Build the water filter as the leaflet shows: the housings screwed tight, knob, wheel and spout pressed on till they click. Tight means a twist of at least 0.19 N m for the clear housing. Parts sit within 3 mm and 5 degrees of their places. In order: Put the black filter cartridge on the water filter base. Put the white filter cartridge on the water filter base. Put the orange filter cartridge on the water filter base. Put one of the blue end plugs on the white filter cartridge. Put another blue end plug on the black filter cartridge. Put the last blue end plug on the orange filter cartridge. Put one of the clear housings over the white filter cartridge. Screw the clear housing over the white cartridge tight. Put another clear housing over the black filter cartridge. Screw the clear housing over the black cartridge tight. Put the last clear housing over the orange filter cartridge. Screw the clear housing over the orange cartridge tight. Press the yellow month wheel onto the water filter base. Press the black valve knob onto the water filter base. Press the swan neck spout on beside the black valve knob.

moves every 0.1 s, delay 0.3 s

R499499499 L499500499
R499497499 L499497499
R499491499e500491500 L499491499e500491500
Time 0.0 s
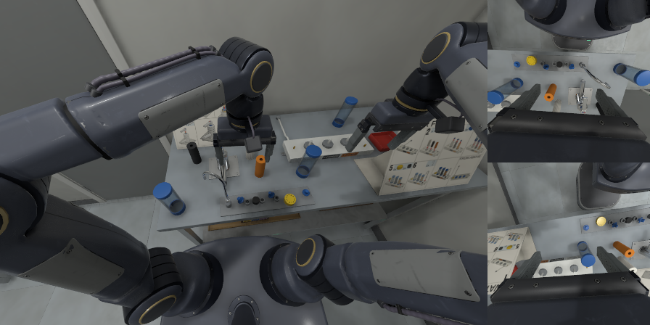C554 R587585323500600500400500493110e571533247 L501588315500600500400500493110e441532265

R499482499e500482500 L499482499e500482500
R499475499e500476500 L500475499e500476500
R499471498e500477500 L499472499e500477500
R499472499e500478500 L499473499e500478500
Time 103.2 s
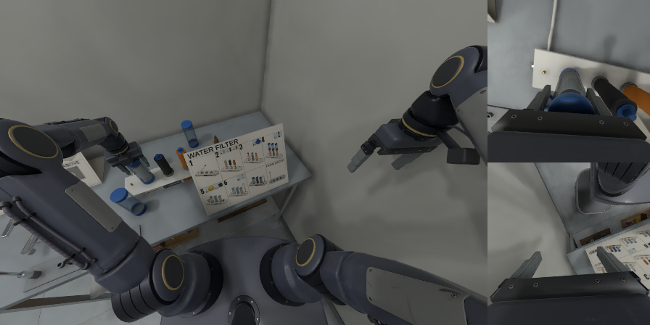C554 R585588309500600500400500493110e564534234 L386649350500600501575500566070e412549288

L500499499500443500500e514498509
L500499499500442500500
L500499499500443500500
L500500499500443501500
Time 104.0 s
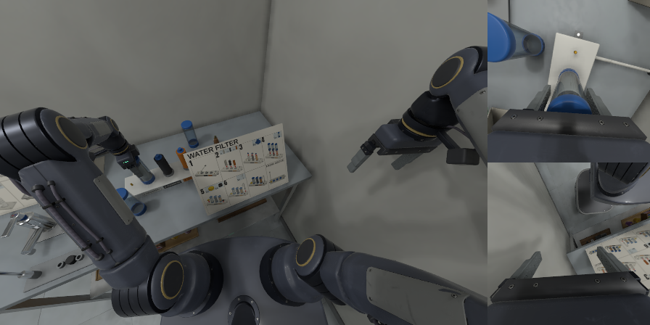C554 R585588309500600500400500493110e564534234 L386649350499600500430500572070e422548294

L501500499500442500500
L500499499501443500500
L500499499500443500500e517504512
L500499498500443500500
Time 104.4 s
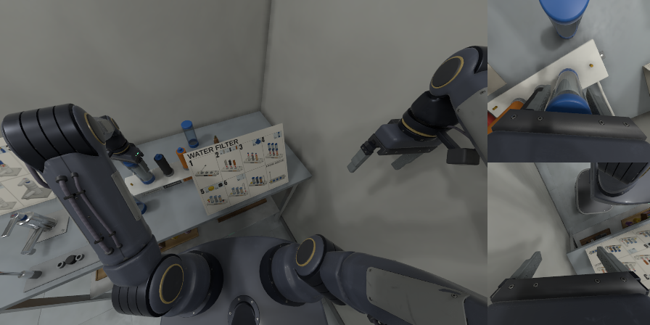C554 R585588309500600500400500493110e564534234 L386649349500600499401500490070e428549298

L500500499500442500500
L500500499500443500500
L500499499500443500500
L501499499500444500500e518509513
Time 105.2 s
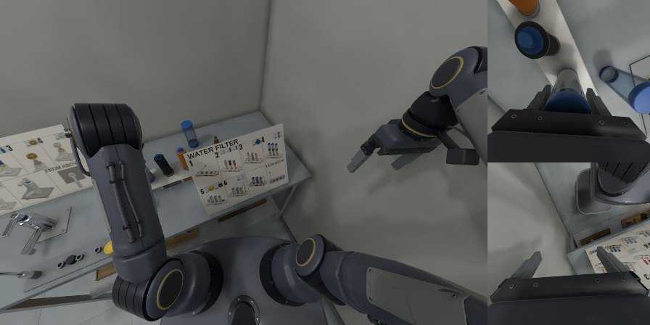C554 R585588309500600500400500493110e564534234 L386649349501600500504500400070e441554308

L500499499500443500500e517514513
L500499499500442501500
L500499499500443500500
L500499499500442500500
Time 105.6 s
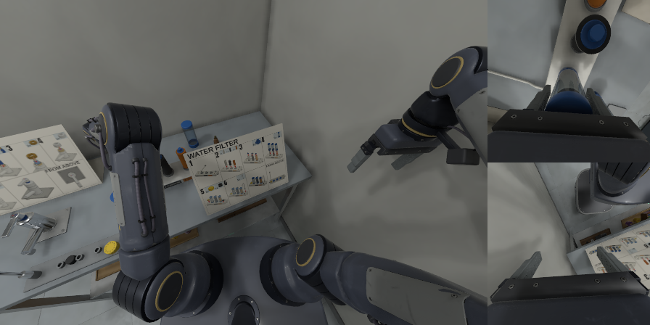C554 R585588309500600500400500493110e564534234 L386649349501600500576499435070e447559313

L500500499500443500482e513517512
L500500499500442500500
L500500499500447501500
L500499499500465501500
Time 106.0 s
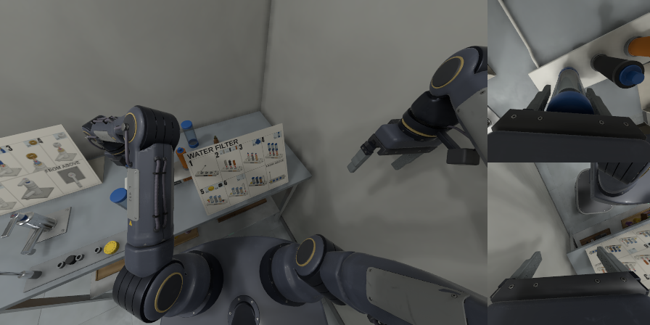C554 R585588309500600500400500493110e564534234 L386649349500600500600500509070e453565318

hold
L498499498500497500500
hold
hold
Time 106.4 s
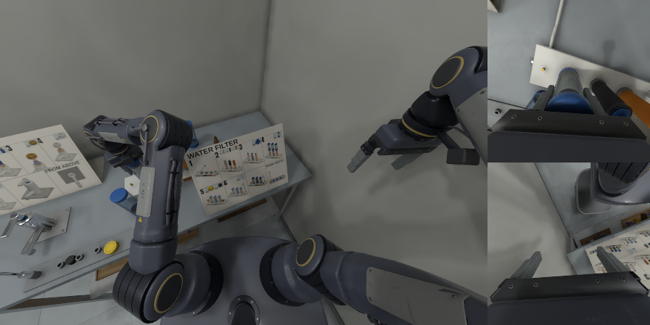C554 R585588309500600500400500493110e563534234 L386649350500600501577500564057e455569320

L498500498500522500506
L498500498500544500500e493490494
L499500498500556500500
L499500498500558500500
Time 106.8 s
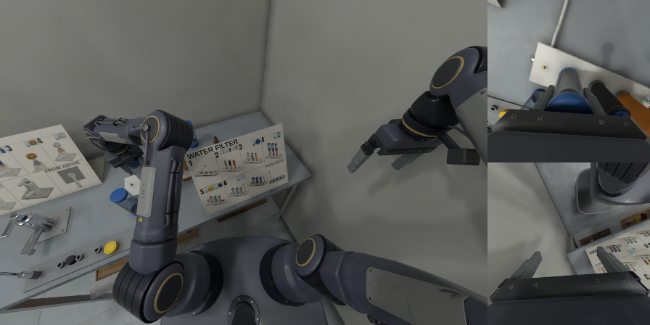C554 R585588309500600500400500493110e563534234 L386649350500600501577500564057e455568319

L499500498500557500500
L499500498500556500500e487487490
L499500498500556500500
L499500498500556500500
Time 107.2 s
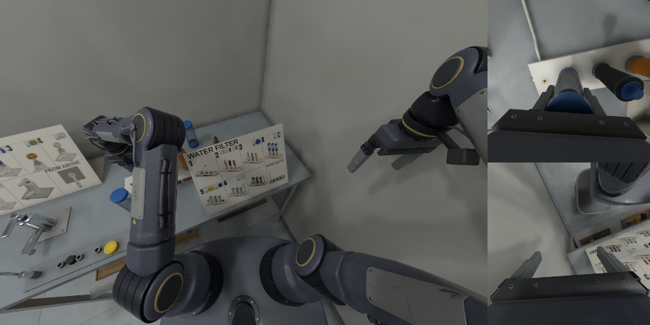C554 R585588309500600500400500493110e563534234 L386650350500600500600500493057e450562316

L500500498500556499500
L500500498500556499500e485489489
L500500498500557499500
L500500498500556499500
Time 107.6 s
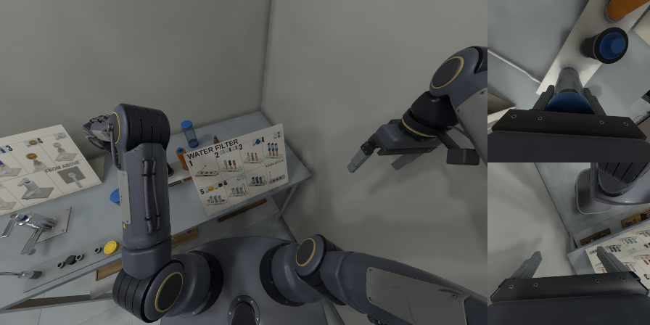C554 R585588309500600500400500493110e563534234 L386650350500600500559500419057e445557311

L500500498500556499500
L500500497499556499500
L500500497499557499500e485494489
L500500497500556500500
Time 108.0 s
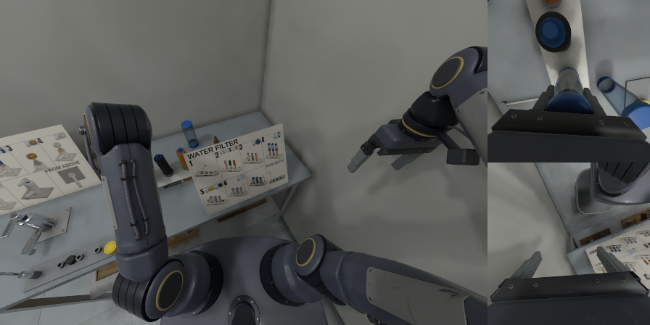C554 R585588309500600500400500493110e563534234 L386650350500600500495500400057e439553306

L500500497500556500500
L500500497500555500500
L500500497500556500500
L500500497500556500500e486497491
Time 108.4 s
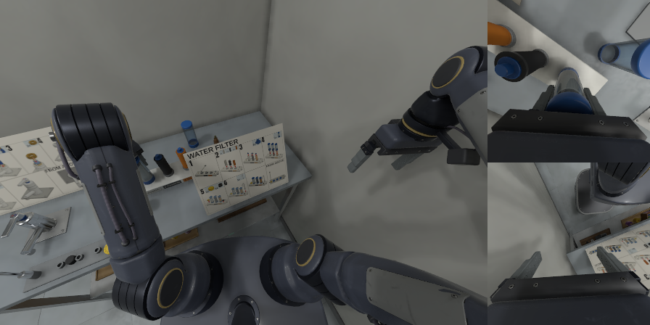C554 R585588309500600500400500493110e563534233 L386650350500600499425500434057e432550301

L499500497500555500500
L499500497500556500500
L499500497500556500500
L499500497500556500500
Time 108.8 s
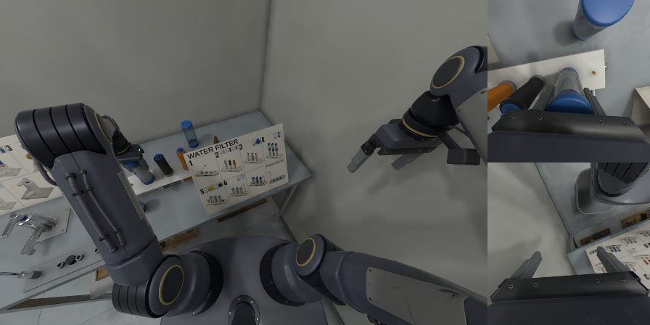C554 R585588309500600500400500493110e563534233 L386650350499600499401499515057e426549297

L499500497500556500500
L499500497500556499500e488500492
L499500497500555499500
L499500497500555499500
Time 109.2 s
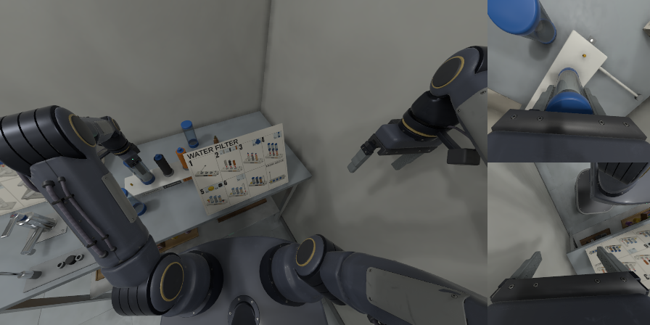C554 R585588309500600500400500493110e563534234 L386650350499600500441499580057e420548293

L499500497499556499500
L499500497499553500506
L500500498501538500500
L501500497500518500500
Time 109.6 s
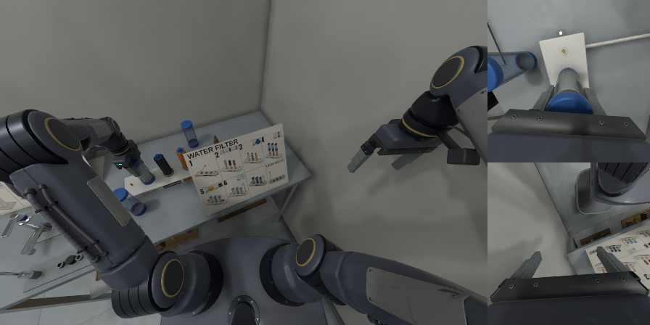C554 R585588309500600500400500493110e563534234 L386650350499600500502500600058e416549291

hold
hold
hold
hold
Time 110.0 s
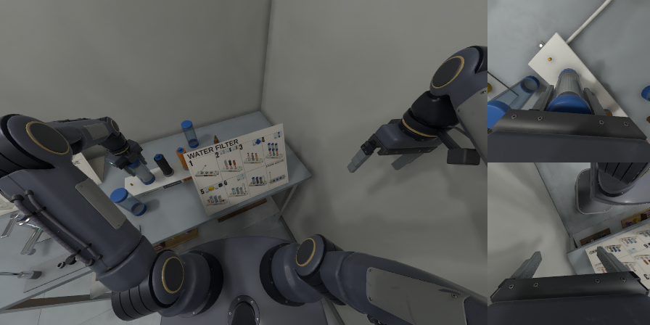C554 R585588309500600500400500493110e564534233 L386650350499600500541500591058e414549289

L501500497501502500517
hold
hold
hold
hold
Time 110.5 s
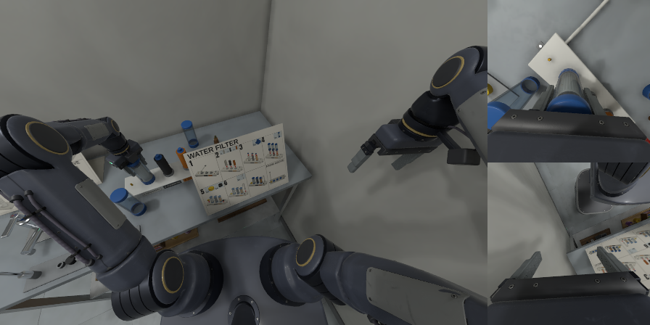C554 R585588309500600500400500493110e564534233 L386650349499600500542500591064e414549289

L500499500
hold
hold
hold
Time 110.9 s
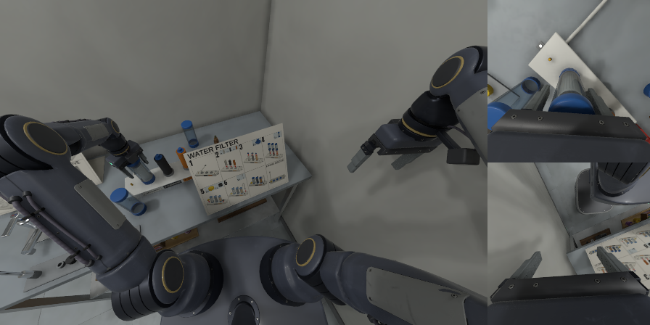C554 R585588309500600500400500493110e564534234 L386650349499600501543500590074e413549289

hold
L501484499
L501467499
L500451499
L500446496500498500500
L500443489500492500500
